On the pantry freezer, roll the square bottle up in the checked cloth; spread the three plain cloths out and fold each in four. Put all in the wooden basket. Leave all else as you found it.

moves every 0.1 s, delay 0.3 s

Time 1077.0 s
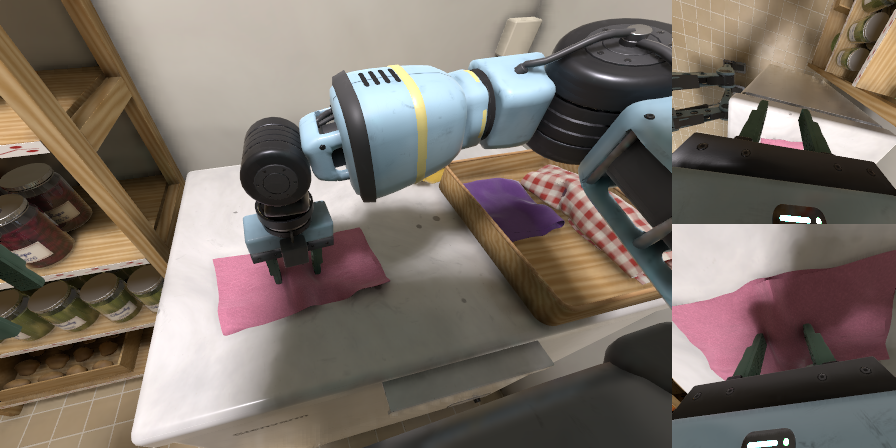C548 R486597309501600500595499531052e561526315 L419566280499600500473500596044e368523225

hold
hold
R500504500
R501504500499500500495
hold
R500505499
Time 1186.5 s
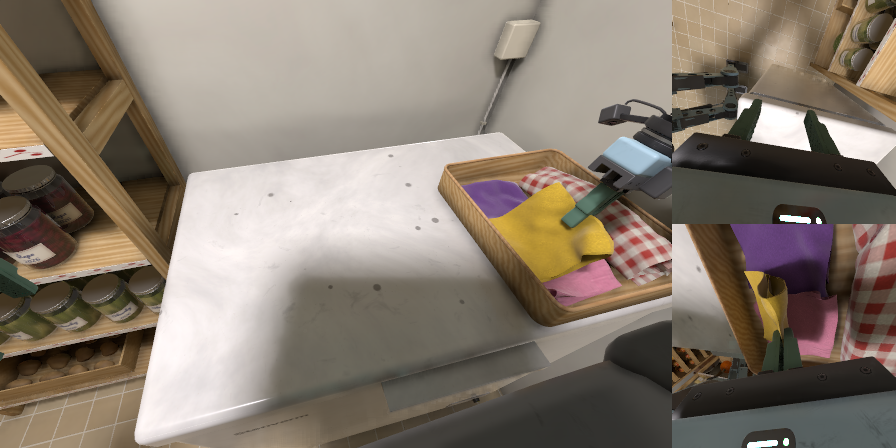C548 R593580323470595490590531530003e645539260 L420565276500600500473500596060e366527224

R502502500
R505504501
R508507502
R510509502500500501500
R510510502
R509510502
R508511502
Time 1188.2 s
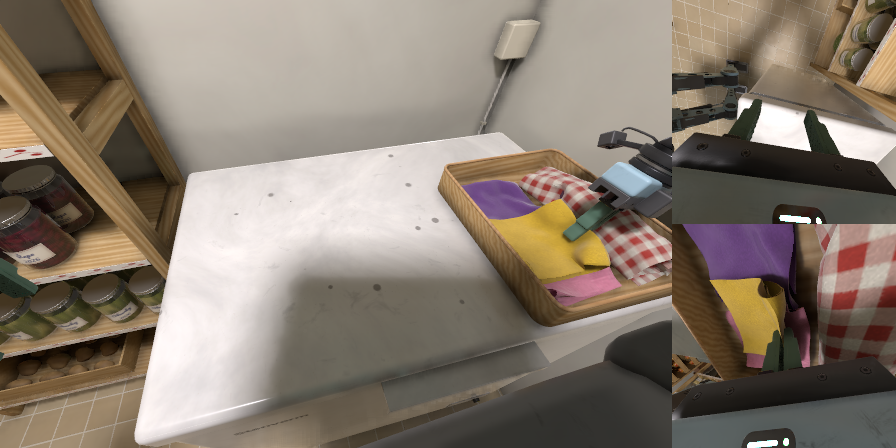C548 R601591325468594489589534529003e646539258 L420565276500600500473500596060e366527224

R504495502
R503496501
R502498500500500499500
R505494501501500497500
R507489502501500495503
R507486502501500494500
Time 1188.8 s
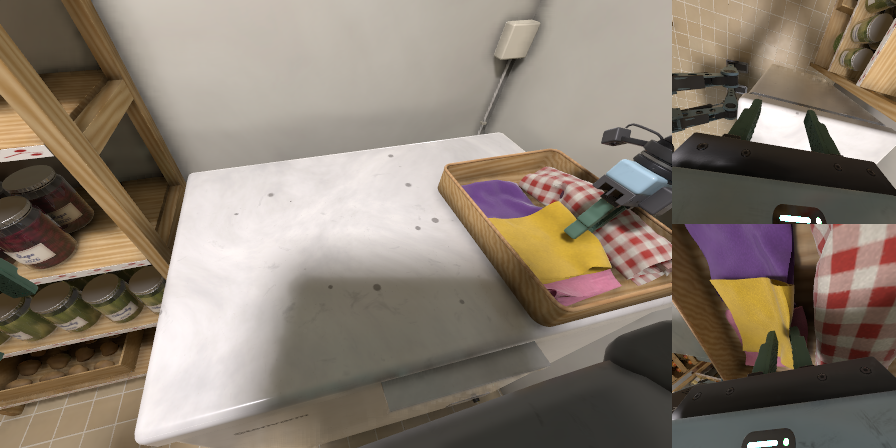C548 R602590325468594490589534530019e646539258 L420565276500600500473500596060e366527224

R504486502502500495503
R501485501502500495500
R500484500502500495500
R499485500501500495500
R498485501501500496503
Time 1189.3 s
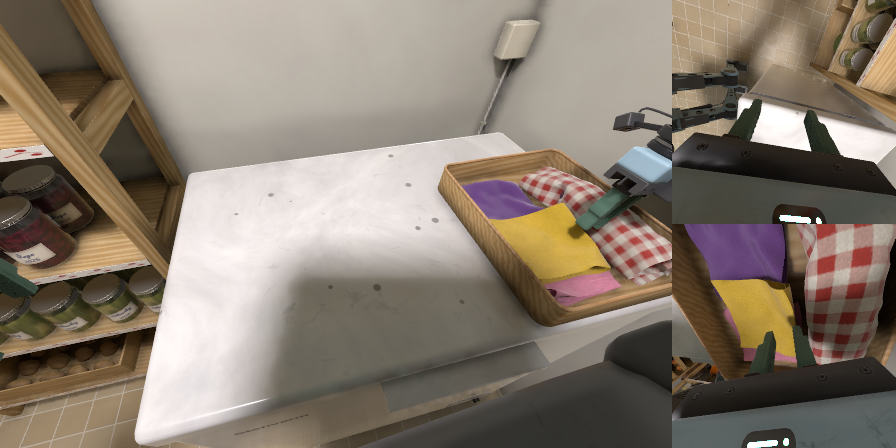C548 R605584326476597492592525531025e646539258 L420565276500600500473500596060e366527224

R497485501501500496500
R497486500501500497500
R498491500500500498500
R500497500
R500500500500500500500
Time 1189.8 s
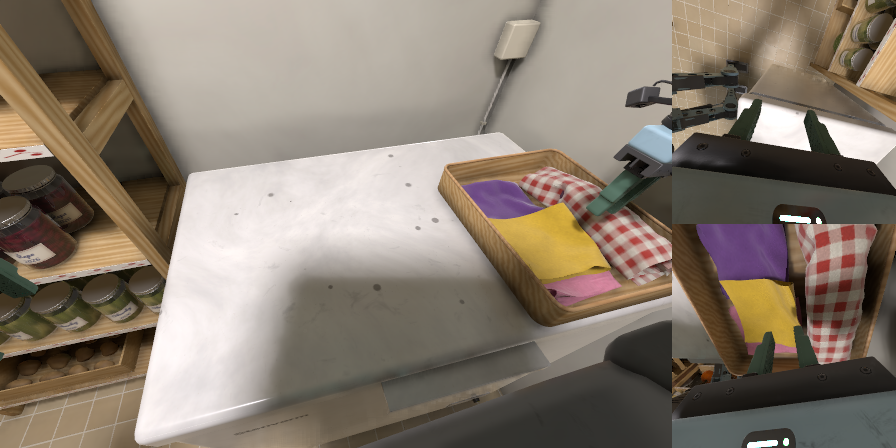C548 R605576326484599495593517532028e645539260 L420565276500600500473500596060e366527224

hold
R500499500500500500505 L500500500500500500503
R498493499500500499500
R494485499501500498513 L500500500500500500503
R487480497501500498500
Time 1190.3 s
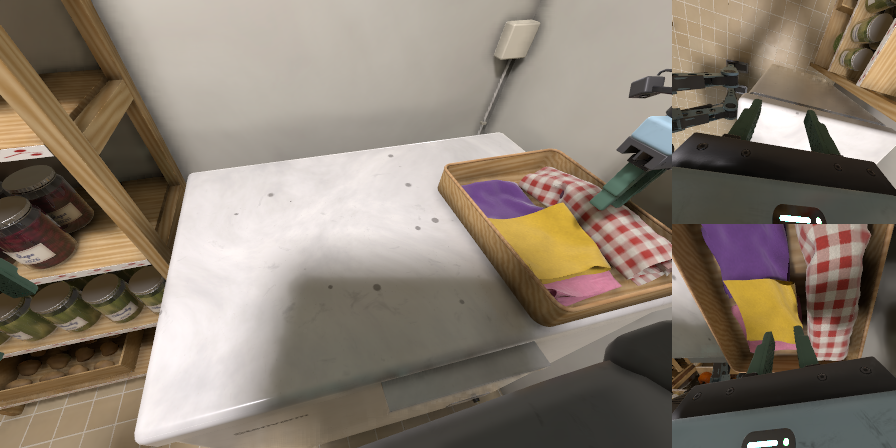C548 R604573326486599496594514532028e645539261 L420565276500600500473500596060e366527224

R479479494501500497507 L499501500500500500503
R473482492501500497500
R470486492500500497507 L500500501500500500503
R469491492500501498500
R468494492500501498505
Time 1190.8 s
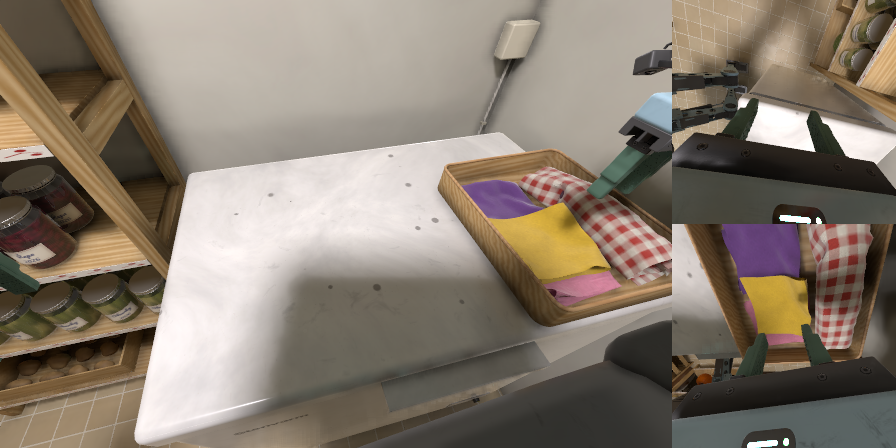C548 R597564324491600498594509532048e643539265 L420566276500600500473500596069e366527224

R467496491500501499500e491498518
R467497490500501499504e490496518 L500500500500500500503
R467498490500501499500
R467498490500501499503
R467498490 L500500500
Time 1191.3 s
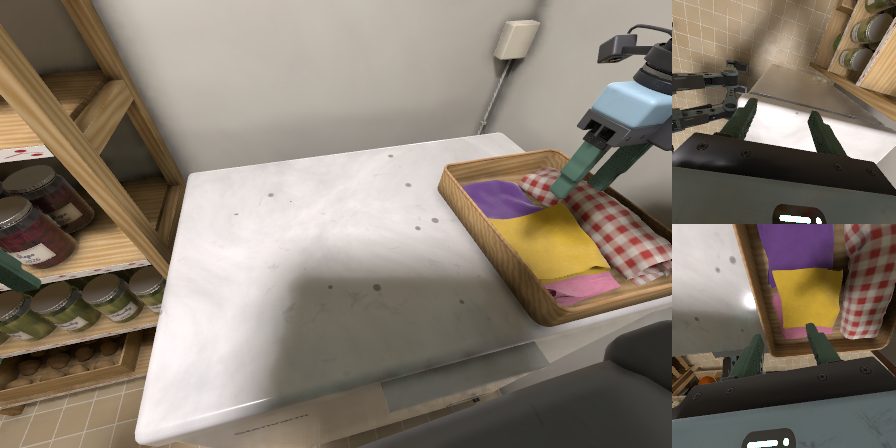C548 R580560319495600498595505530064e638539275 L420566276500600500473500596075e367527224

R467499490500501499504
R467499490e483491520
R467499490500500500503e483485517 L500500500500500500503e500500500
R467499490500500500500e482486516
R467499490500501500503e480486517
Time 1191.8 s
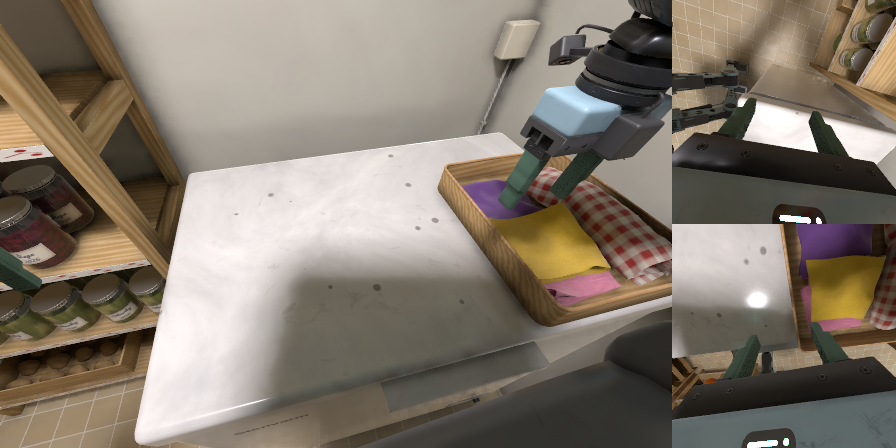C548 R562559314498600499596503529071e629538287 L420566276500600500473500596075e366527224

R466499490500501499500e476486519
R467499490e474489519
R470500491e477492516
R473500492500501500503e478490513 L500500500500500500503
R479499494e482492510
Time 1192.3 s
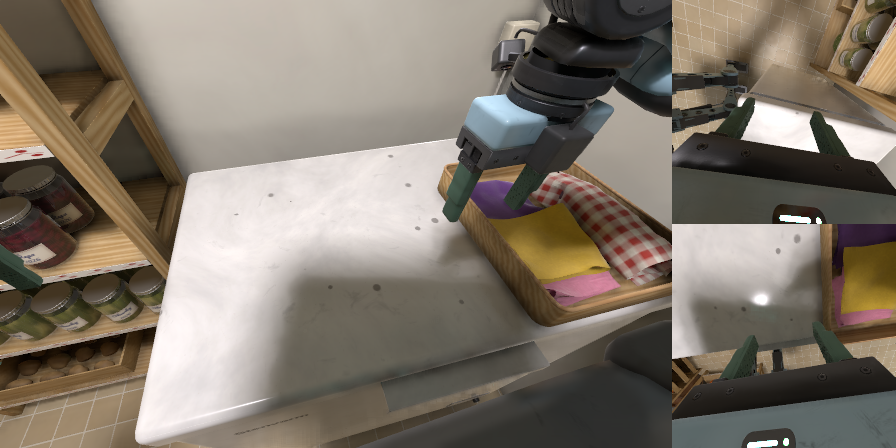C548 R543559308499600500596501528077e618530297 L420566276500600500473500596078e367527224

R485500495500500500500e486495507
hold
R498500500
R500500500
hold
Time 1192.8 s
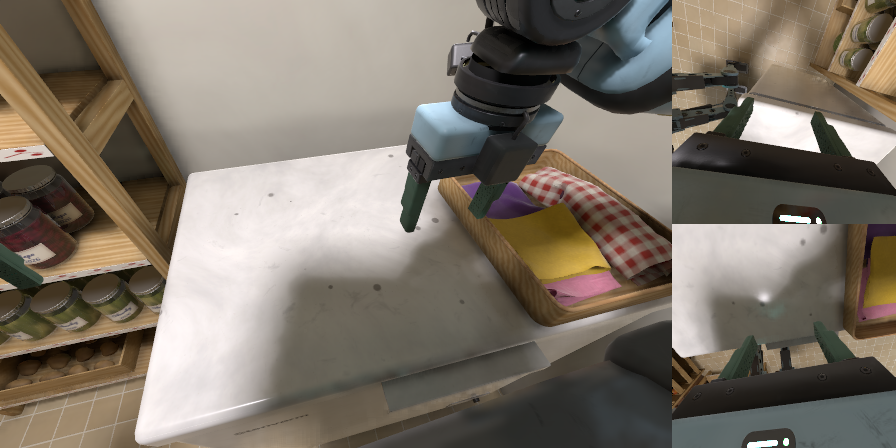C548 R532558304500600500596500527080e607525304 L420566276500600500473500596081e367527224

hold
hold
hold
hold
hold
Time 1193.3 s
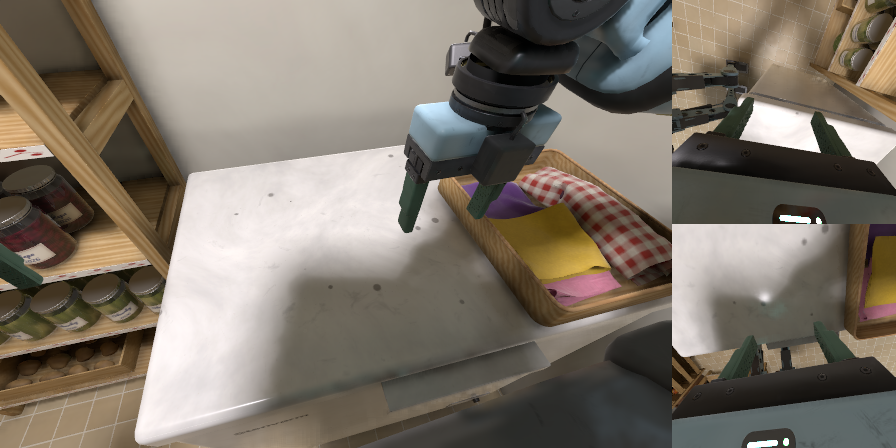C548 R532558304500600500596500527080e607525304 L420566276500600500473500596081e367527224

hold
hold
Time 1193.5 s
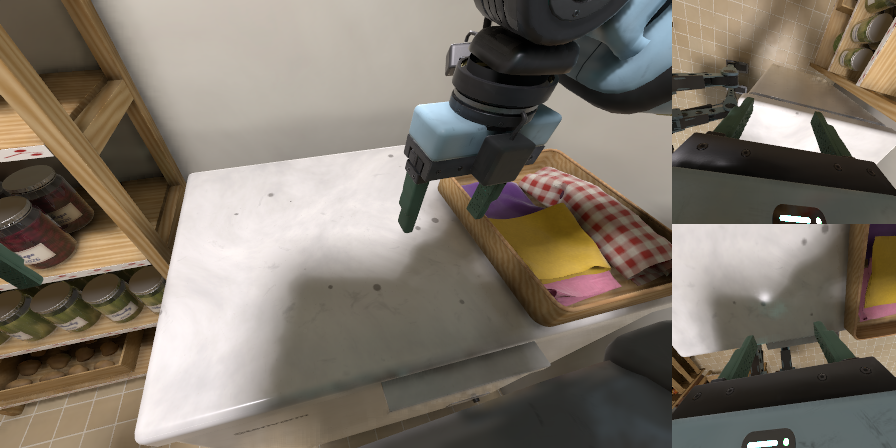C548 R532558304500600500596500527080e607525304 L420566276500600500473500596081e367527224

hold
hold
hold
hold
hold
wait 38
done
